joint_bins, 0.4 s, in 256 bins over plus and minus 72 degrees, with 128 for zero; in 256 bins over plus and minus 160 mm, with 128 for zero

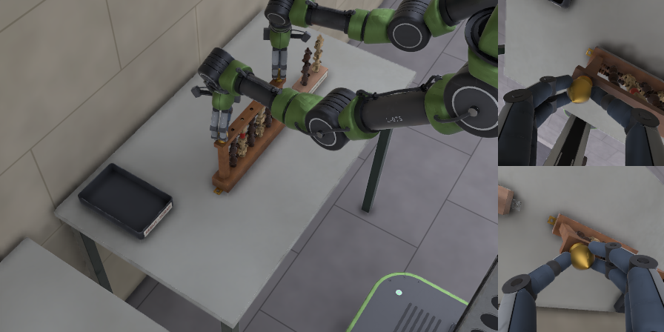R joints -8 40 46 -23 -76 -111, 693 -142 222, -15 23 -96, -51 81 27, 19, tips 0 -18 143, 12 17 145, -12 18 146. L joints -7 40 46 22 -76 113, 691 138 222, -10 26 -96, 32 -91 -28, 19, tips 0 18 144, 12 -18 145, -12 -18 146. Torso joints 842. Base. Camera 9 1022 1481, 35 -52 -78, -83 -56 0

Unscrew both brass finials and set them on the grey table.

128 127 130 154 145 51 8 128 123 132 128 132 131 128 132 130 127 127 131 102 144 204 8 128 134 132 128 124 131 128 124 130 128 128 128 128
